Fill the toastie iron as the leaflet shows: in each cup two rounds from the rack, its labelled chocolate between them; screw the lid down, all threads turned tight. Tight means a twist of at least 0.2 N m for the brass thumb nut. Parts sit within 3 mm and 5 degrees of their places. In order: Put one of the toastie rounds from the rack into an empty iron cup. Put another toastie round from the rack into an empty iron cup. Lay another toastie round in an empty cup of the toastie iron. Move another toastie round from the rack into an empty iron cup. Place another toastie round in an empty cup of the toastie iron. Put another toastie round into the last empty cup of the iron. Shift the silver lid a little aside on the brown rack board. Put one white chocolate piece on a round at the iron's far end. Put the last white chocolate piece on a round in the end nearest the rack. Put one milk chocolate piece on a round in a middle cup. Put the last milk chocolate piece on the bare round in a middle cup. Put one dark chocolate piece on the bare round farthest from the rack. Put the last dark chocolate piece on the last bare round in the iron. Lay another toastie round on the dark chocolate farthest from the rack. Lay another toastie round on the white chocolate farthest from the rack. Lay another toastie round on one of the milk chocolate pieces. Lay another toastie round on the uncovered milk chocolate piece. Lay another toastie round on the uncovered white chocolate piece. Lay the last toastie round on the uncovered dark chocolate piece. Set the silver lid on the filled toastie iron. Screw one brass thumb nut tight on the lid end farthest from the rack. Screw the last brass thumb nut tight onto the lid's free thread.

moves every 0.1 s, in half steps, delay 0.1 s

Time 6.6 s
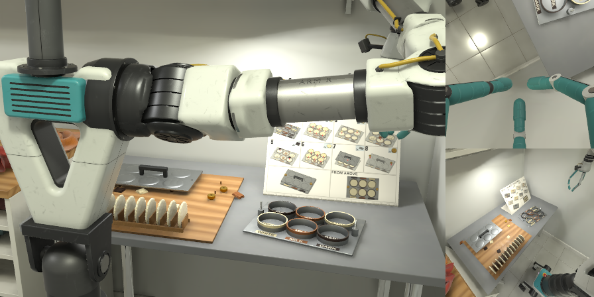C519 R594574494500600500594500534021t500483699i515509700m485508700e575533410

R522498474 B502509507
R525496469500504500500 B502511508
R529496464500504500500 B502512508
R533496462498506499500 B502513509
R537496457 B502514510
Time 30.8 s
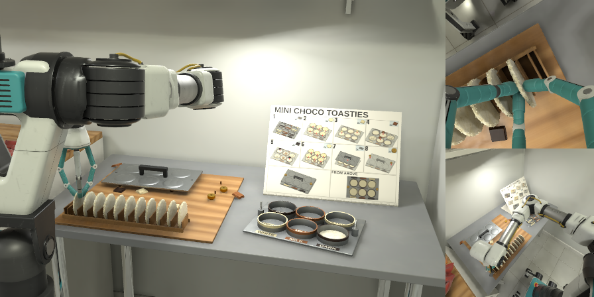C519 R403646570500600499469500595003t500492698i510505699m495501698e492563548

R508400499500496500500
R531392498498484499500
R560400497496472495500
R590428497493456492500
R611458495489446492500e575466463
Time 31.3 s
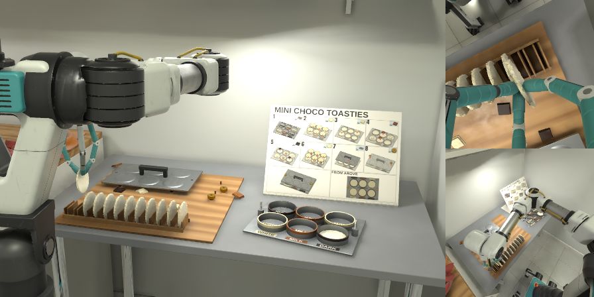C519 R410625570501600499459502591003t500492698i510505699m495501698e499551546

R624482495489440492500e581478455
R628492495489438492500
R628496495490438490500
R628498495488438489500
R628500495487438490500
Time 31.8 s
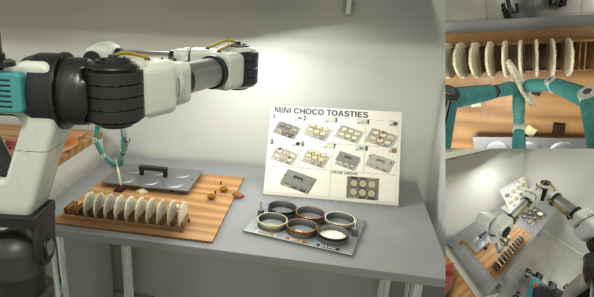C519 R438621569509599493423511563003t500492698i510505699m495501698e517548535

R628502495486438492500
R628504495484438491500e559496444
R628504495482438491500e553494445
R627506497480440490500e549496447
R627506497479440492500e543500449
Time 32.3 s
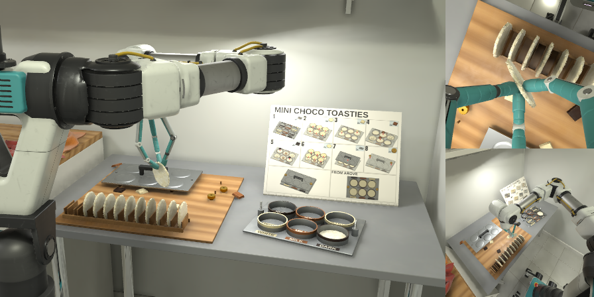C519 R467622568519598488404521521003t500492698i510505699m495501698e530547523

R627510497476440492500e537504453
R627510497474440491500e536504455
R626512494473440490500e531506458
R625512496472440491500e527508460
R625510496472442491500e526504462
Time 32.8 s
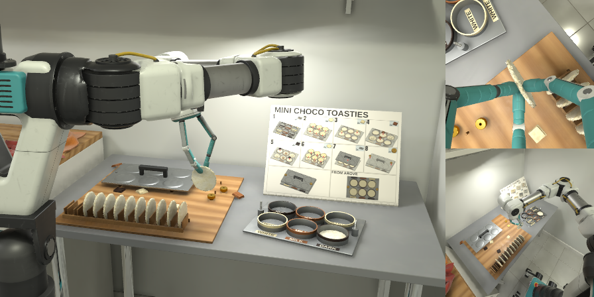C519 R497625567531593481407525473003t500492698i510505699m495501698e537548513

R625514496470442493500e525506459
R628514495470444493500e524506461
R627514497468444493500e519504467
R626516494464446495500
R625516496461448496500
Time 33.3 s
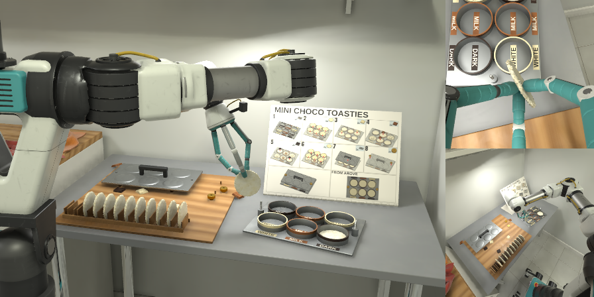C519 R526628566544587476429517432003t500492698i510505699m495501698e542549506

R625518496460448497500
R625518496458450496500
R627520497458450496500
R625520496456450495500e502506494
R625522496456450495500e500506500
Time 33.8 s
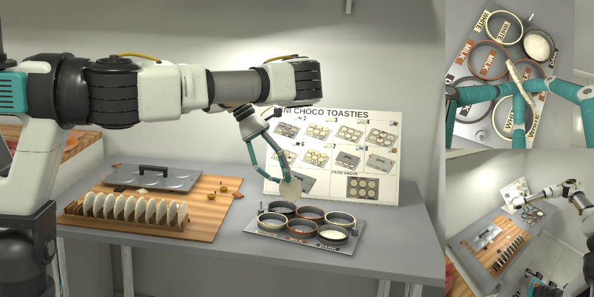C519 R554632565555577468459492409003t500492698i510505699m495501698e543551503

R622524493455452494500e498508503
R611538495457456488500
R592552496459462482500
R561556498467474478500
R530548500478486479500
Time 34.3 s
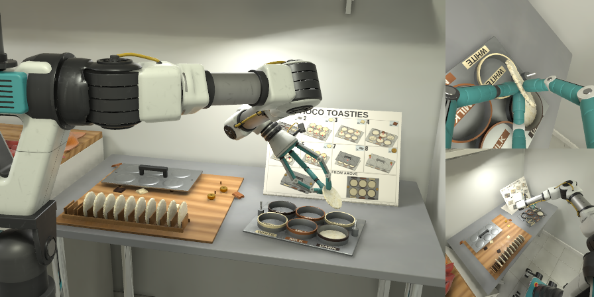C519 R580640564571561465487463408003t500492698i510505699m495501698e540555508

R510530500489494484500
hold
R498502496
hold
hold
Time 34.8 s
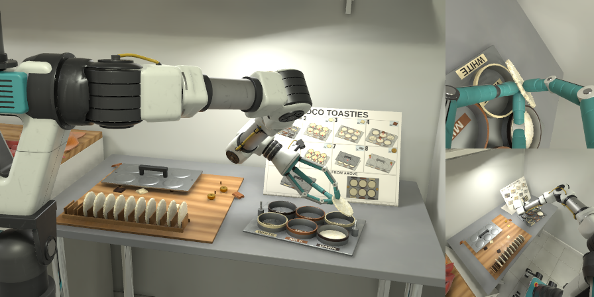C519 R583645564577552464487457411003t500492698i510505699m495501698e538559511

R497508498
R496520499
R496530499502498501500
R497532500
R497530498
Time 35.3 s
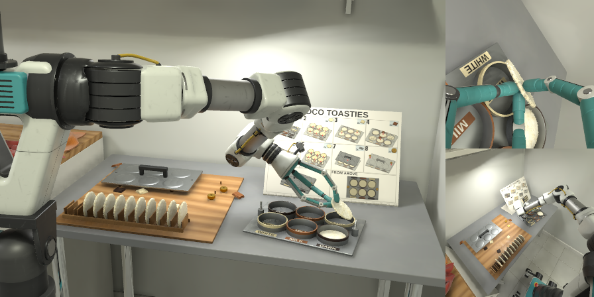C519 R583648564577552465488457410003t500492698i510505699m495501698e537560512

R496526499m505498498
R497518498t500499500i497499498m501501499
Rt500493501i502502500m494505501
Rt500489501i506504500m489508501
Rt500490501i507504501m489508501
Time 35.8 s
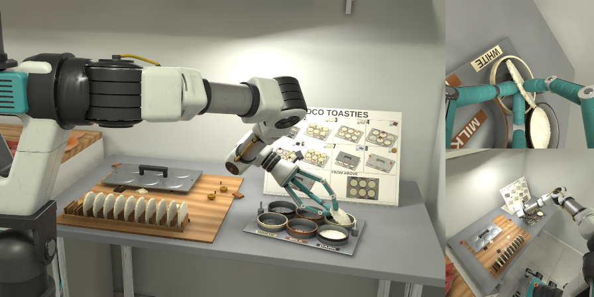C519 R583654564577553465488458410009t500488699i511506699m492504699e536563513

hold
Rt500499500i502501500m498501500
hold
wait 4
R497494498
hold
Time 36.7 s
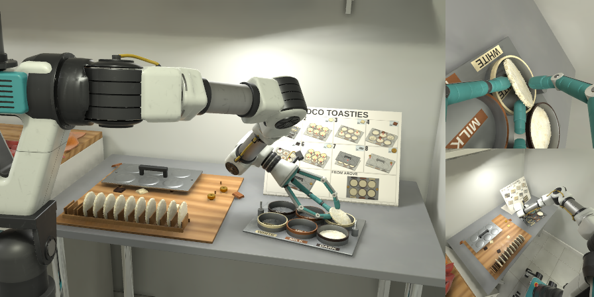C519 R583654564577553465489458410025t500481699i517509699m483510699e536563513

hold
hold
R490488503
R480480507
R473468510
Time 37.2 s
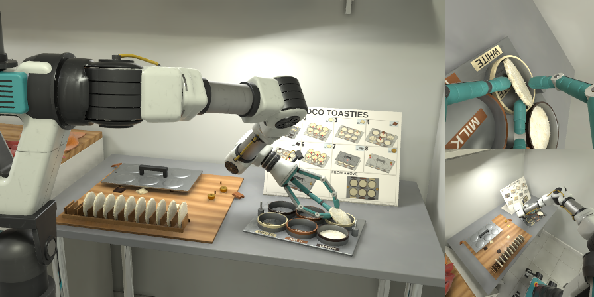C519 R582653564577553465489458410025t500481699i517509699m483510699e536563513

R472458511502502501500t500502500i498499500m502499500
R472438507507504510500t500504499i496498499m504498499e513464490
R465422504516508519500t500502500i499499500m501499500
R438422499531522523500t500503499i496498499m504498499
R407438498543536519500t500499501i501501501m499500501
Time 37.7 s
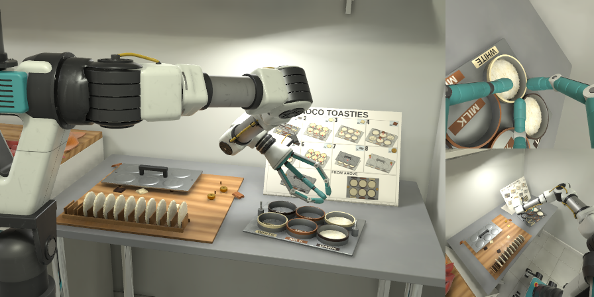C519 R574640567571562467487465407019t500484699i514508699m486508699e539554509

R384458499549546514500
R373472500548550509500m498501501
R370480498548552506500e501492498
R368482497548554503500e499494502
R368482497548556503500e498496503
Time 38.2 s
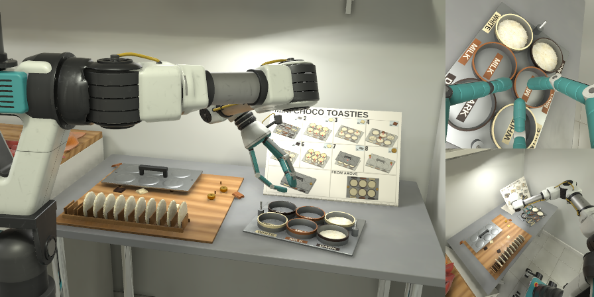C519 R549636567556578471459495409021t500483700i515509700m485508700e541552506

R366484496546556505500e494496511
R368486497544558505500e493500512
R368486497541560505500e490502517
R367486498538560506500e486504522
R368488497535562506500e483504527
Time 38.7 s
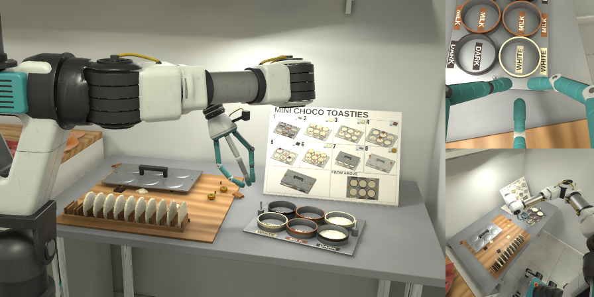C519 R517633568541588479422522441021t500483700i515509700m485508700e539551510

R368488497532564507500e480504530
R368488497531564508500e480502530
R368488497530566510500
R368490497530566510500
R368490497528566509500
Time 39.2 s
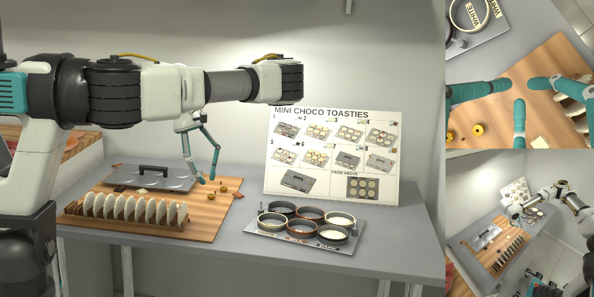C519 R490632568529594484405526484021t500483700i515509700m485508700e535552516

R368492497526566509500
R367492498523566509500
R365494497520566510500e455508547
R365494497518568509500
R365494497516568509500
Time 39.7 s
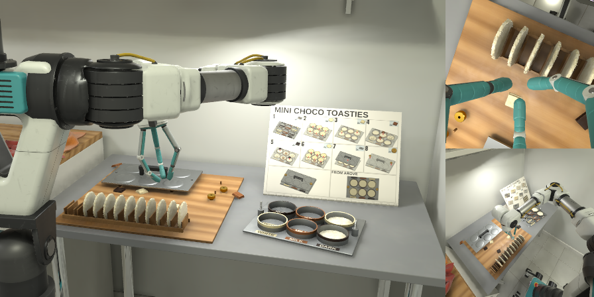C519 R461631568516598490409519536021t500483700i515509700m485508700e527554526

R368496497513568510500
R368498497513568510500
R368500497513570510500
R368500497513568510500e435516544
R372508497512566511500
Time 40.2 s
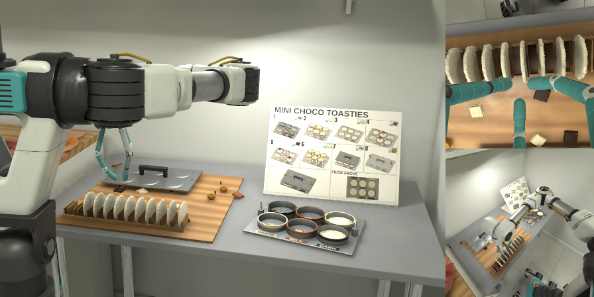C519 R428631569506600496442507581021t500483700i515509700m485508700e510558540

R385518497510558510500
R415528497507544508500
R450532497505526504500
R477524498503512502500
hold
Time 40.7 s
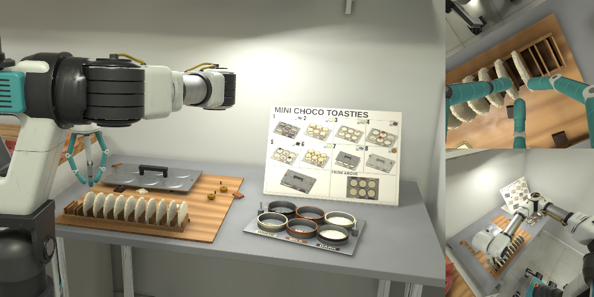C519 R411636569501600499468501595021t500483700i515509700m485508700e499563545

hold
hold
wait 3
R500500500
hold
hold
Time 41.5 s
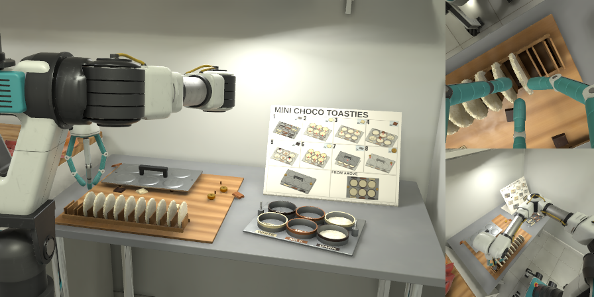C519 R411637569500600500469500595021t500483700i515509700m485508700e499564545

hold
R498516496
R498536496
R498548496
R497546498500502500500
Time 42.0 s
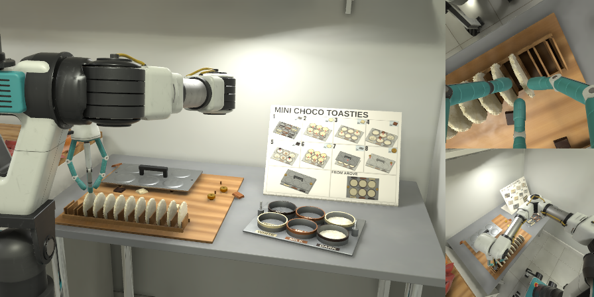C519 R411641569500600500469500595021t500483700i515509700m485508700e499566544

R497530498
hold
hold
Rt500504500i497498500m503499500
Rt500506500i495497500m505498500
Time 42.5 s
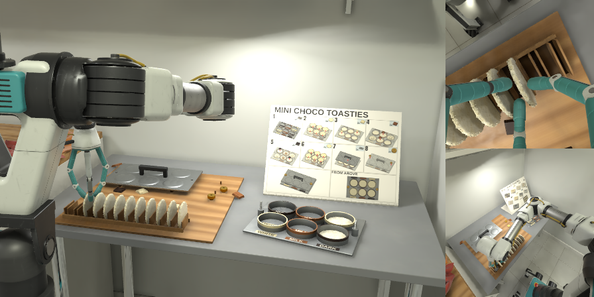C519 R411646569500600500469500595020t500484700i514509700m486508700e499569544

Rt500506500m505497500
Rt500506500i495497500m505497500
Rt500506500i495497500m505497500
Rt500506500i499499500m505497500
Rt500500499m505497499
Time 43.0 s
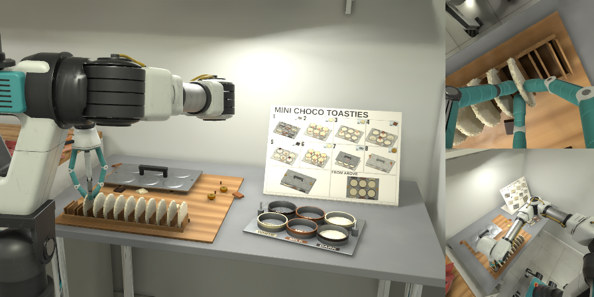C519 R411646569500600500469500595005t500492700i510506701m492504700e499569544

Rt500503499i496497498m502499499
Rt500506497i489494496m506498497
Rt500508498
Ri490494496m507498497
hold
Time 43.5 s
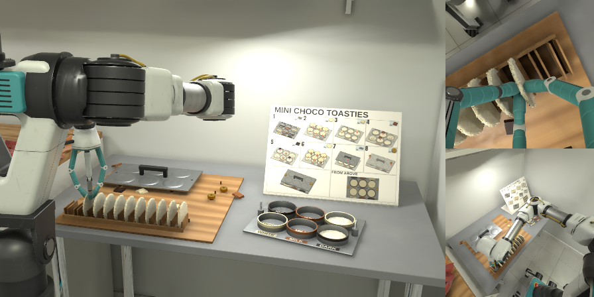C519 R411646569500600500469500595002t500495699i509506700m494503699e499569544

Rm507497498
Rt500505498
hold
hold
R498478499
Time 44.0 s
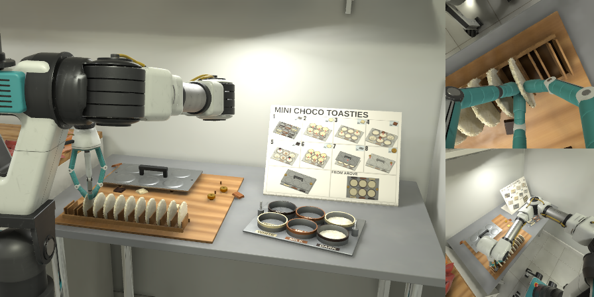C519 R411646569500600500469500595002t500495699i509506700m495503699e499569544

R498456499e505472504
R501422498500498500500e508452506
R507400498498494499500
R529392494497480498500
R558400493494464495500
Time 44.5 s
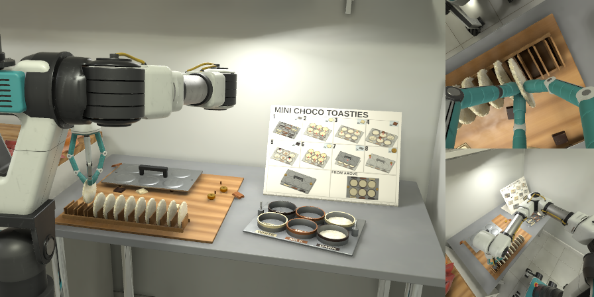C519 R413631569500600499465501594002t500495699i509506700m495503699e501560545

R588428488490446493500
R611458488487434490500
R622482486487426488500
R627494487487422488500
R627498487484422488500i491493496m507499497
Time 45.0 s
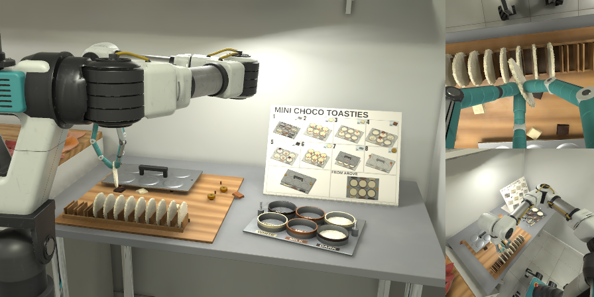C519 R434621566507600494430509571002t500495699i509506700m495503699e512553538

R628502485483422490500e566488444
R626504484480424490500e561484445
R625506486477424491500e559470444
R625508486474424491500e548472449
R625510486473424490500e545466449
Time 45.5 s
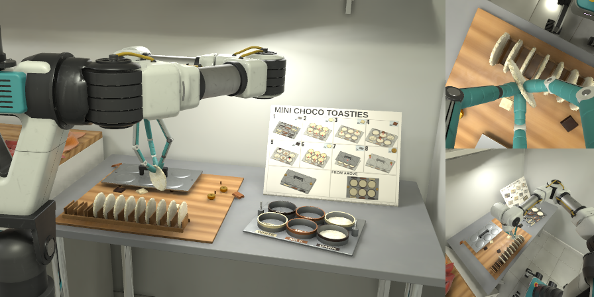C519 R463622563519597488404521519002t500495699i509506700m495503699e527550526

R625512486470426490500e540474453
R625514486467426491500e536480455
R624516487464428491500e530478460
R624516487463428490500e530484460
R624516487462430491500e525488463
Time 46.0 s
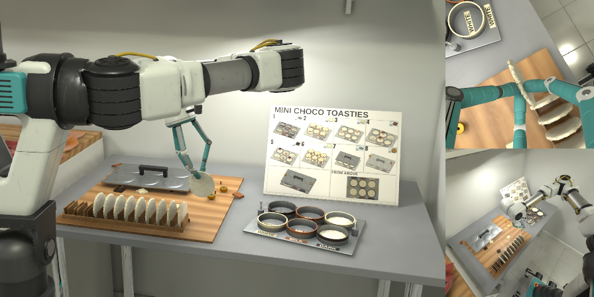C519 R492626560534592480411524461002t500495699i509506700m495503699e535544516

R624520485458430493500e523490465
R625520486455432494500e518490469
R625522486452434494500e517500473
R624522487451436496500e513508475
R622526486448438496500e514516478
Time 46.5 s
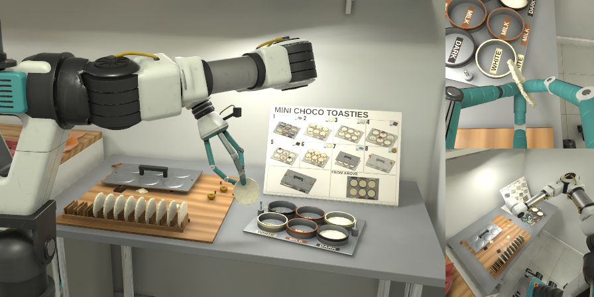C519 R521630556550582472444506417002t500495699i509506700m495503699e539541509

R622524486446440495500e510514483
R619532484445442494500e506524492
R608544488445446487500e498534506
R591556488449454482500
R559558491461468479500
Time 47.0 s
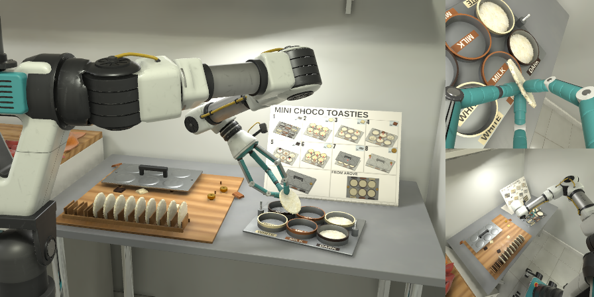C519 R550638553569564466485467407002t500495699i509506700m495503699e541547508

R528550496475482479500
R508532499489492484500
hold
Ri490493496m506499499
R498498496
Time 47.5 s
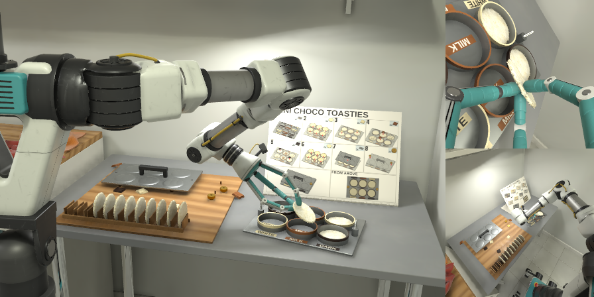C519 R555644553577553465488458410002t500495699i509506700m495503699e537552513

hold
hold
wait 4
R497508498
R497518498
R497530498
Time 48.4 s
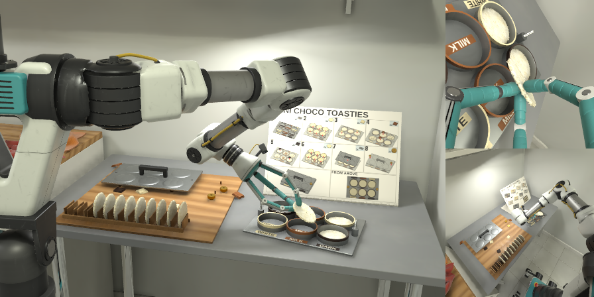C519 R555646552577553465488458410002t500495699i509506700m495503700e537553514

R497532500
R498532499
R497528500t500503499i493495497m505499498
R497518498t500501500i497498499m502500499
R497508498t500499500i501500500m499500500
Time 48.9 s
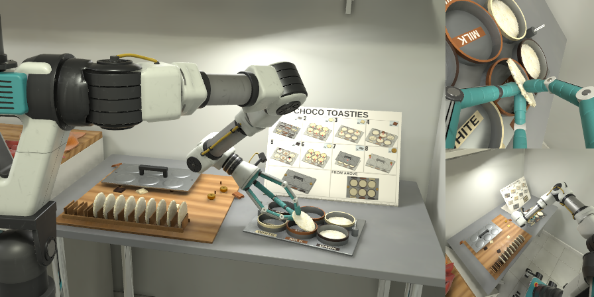C519 R555652553577553465488458410002t500495699i509506700m495503700e535556516

R498498499500500500500t500499500i501501500m499501500
R498496499t500498500i501501500m498501500
Rt500497500i501501500m498502500
Rt500493500i504502499m494504500
Rt500489500i508504499m491506500
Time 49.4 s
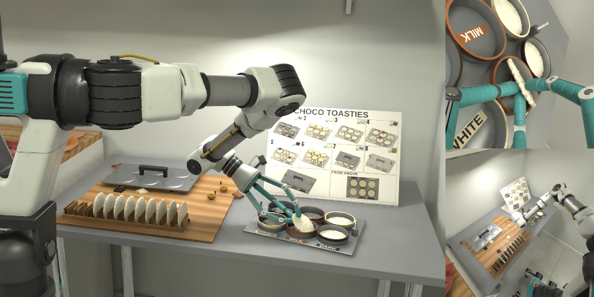C519 R555653553577553465488458410009t500491699i512508700m492505700e535557516

Ri506503499m492504500
Ri502501500
Ri499499500
hold
hold
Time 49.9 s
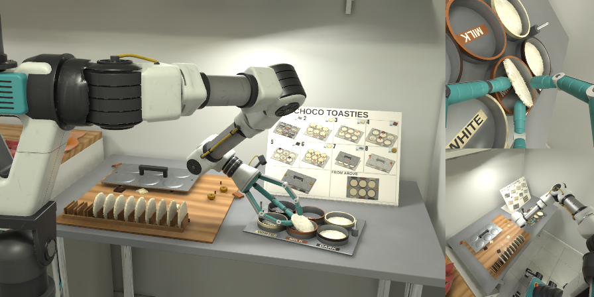C519 R555653553577553465488458410026t500481700i517510699m483510700e535557516

R489490502
R478480506
R472470511
R470460510t500502500i498499500m502499500
R472442507506504509500t500504498i495497498m506497498
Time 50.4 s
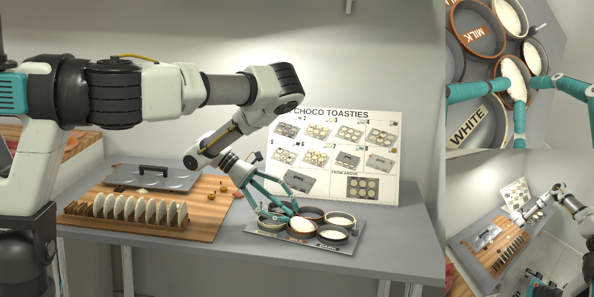C519 R551649554577553465488458410025t500481700i517510699m483509700e534555517

R466424505516510519500t500501500i498499500m502499500e527454463
R442422504535526523500e530452460
R412432504552542521500m498501501e525462463
R387454508561556515500e511480481
R376466510563564509500e502488497
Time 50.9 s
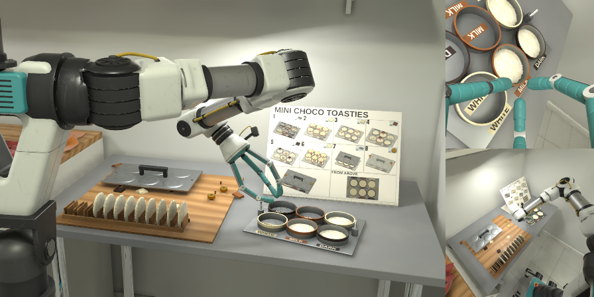C519 R536637556562572468473481406021t500482699i515509699m485508700e539547510

R370476508561568505500e493492510
R368480507559572504500e492496514
R370480508556574504500e486496519
R369484505552576507500e489498519
R370482508548576506500e481498526
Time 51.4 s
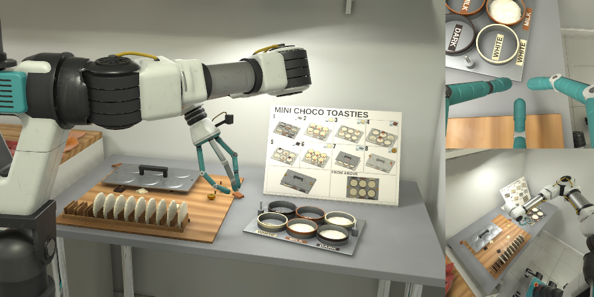C519 R510634559546585475433515428021t500482700i515509699m485508700e537546513

R368486507544578508500e479500529
R370484508541580508500e480498527
R368488507540582510500e479500529
R368488507537584510500e473502533
R368488507534586511500e473504533
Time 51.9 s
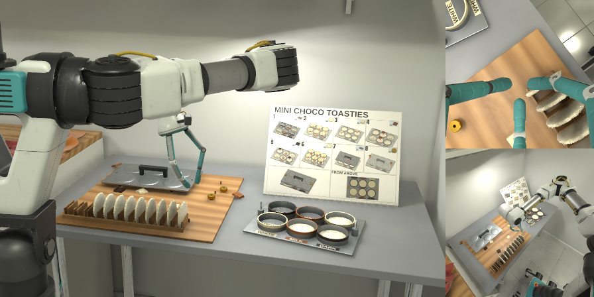C519 R477632562527595484404526492021t500482700i515509699m485508700e531545521

R368490507532586511500e468504536
R368494507527586510500
R368494507523586512500
R367496508519586511500
R367496508518588513500
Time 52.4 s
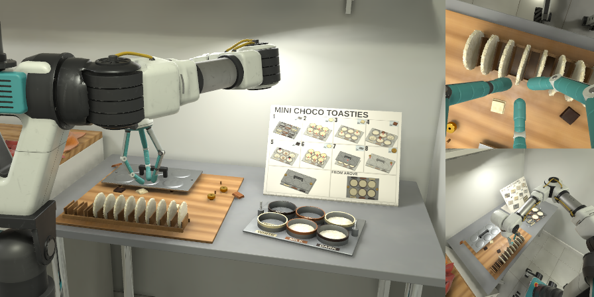C519 R448631565512599492418514556021t500482700i515509699m485508700e521546532

R370500508516588512500e441512546
R375508507516584512500
R386518505514574511500
R416528502508554509500
R448532499505534506500
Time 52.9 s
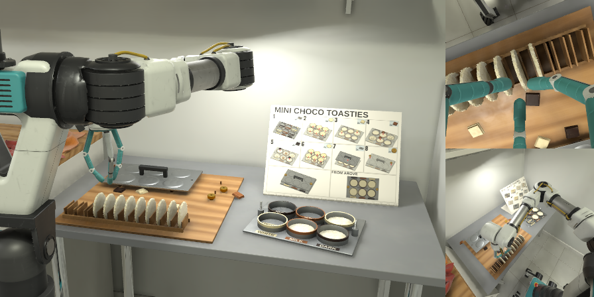C519 R421634567502600499462502592021t500482700i515509699m485508700e507551542

R477524501
R491512498
R497502498502502501500
hold
hold
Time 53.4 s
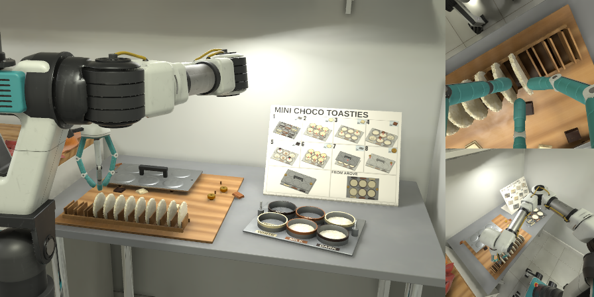C519 R418637567500600500469500595021t500482700i515509699m485508700e506553542

R498516499
R498534499
R498548499
R497546498
R497530498
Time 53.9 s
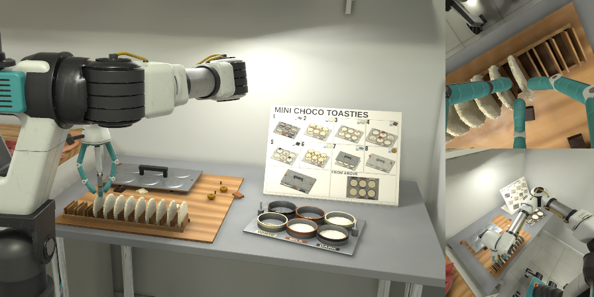C519 R419643567500600500469500595021t500482700i515509699m485508700e506556542

hold
R498502499
Rt500503500i498499500m502499500
Rt500505500i496498500m504498500
Rt500505500i496497500m504497500
Rt500505500i496497500m504497500
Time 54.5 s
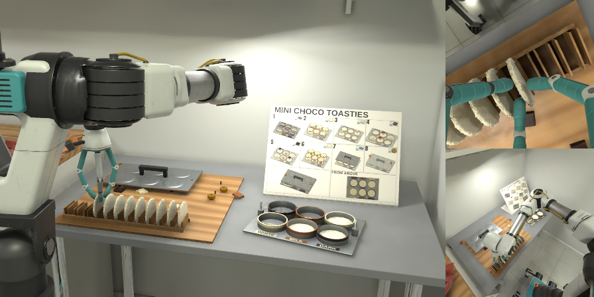C519 R418646567500600500469500595017t500485700i513508699m487508700e506559542

Rt500505500i496497500m504497500
Rt500505500i496498500m505498500
Rt500501500i500500499m505498500
Rt500499500m505498500
Rt500501499i498499499m502500499
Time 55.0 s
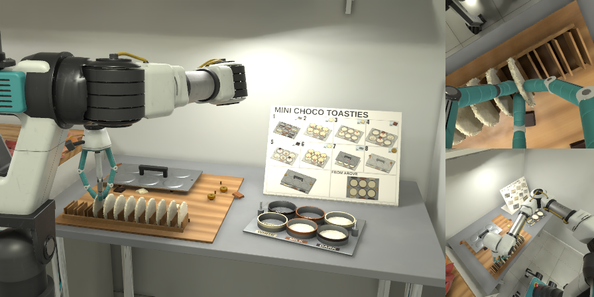C519 R418646567500600500469500595006t500491700i510506700m492504700e506559542

Rt500506498i492496498m506497497
Rt500507498i490495498m507497497
Ri491495497m507497497
hold
hold
